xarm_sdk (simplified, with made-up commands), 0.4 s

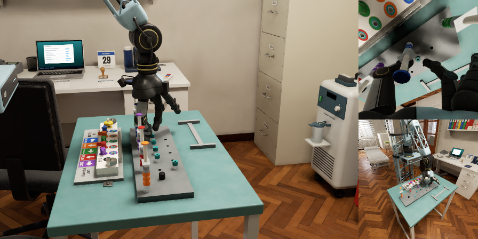R 598 -189 63, 4 4 -100, 66 75 6, 22, tips 0 -24 175, 30 124 157, 0 22 178, -30 125 157. Camera 394 -1228 466, 25 91 -34, 96 -27 -1
arm.set_servo_cartesian([598.0, -188.7, 62.5, 176.5, 0.1, 138.9])
arm.set_gripper_position(125)
arm.move_thumb(0.0, -24.1, 175.4)
arm.move_index(30.3, 124.4, 156.9)
arm.move_middle(0.0, 21.7, 178.0)
arm.move_ring(-30.3, 124.6, 156.9)

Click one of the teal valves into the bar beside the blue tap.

arm.set_servo_cartesian([597.1, -188.7, 45.4, 176.5, 0.1, 138.9])
arm.move_thumb(0.0, -24.8, 175.4)
arm.move_index(30.3, 124.6, 156.7)
arm.move_middle(0.0, 21.6, 178.0)
arm.move_ring(-30.3, 124.6, 157.3)
